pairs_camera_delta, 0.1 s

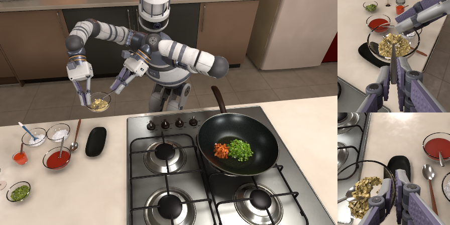R -318 -43 887, 22 98 -4, -98 22 3, 4. L -204 -96 916, -63 77 7, -60 -55 58, 9. Camera 729, 0 -73 -69

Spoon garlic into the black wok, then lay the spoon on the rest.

R: position x=+0 y=+0 z=+0 grip=-4 | L: position x=+5 y=-5 z=+1 rotation rx=-5.0 ry=-4.8 rz=+5.1 grip=-8
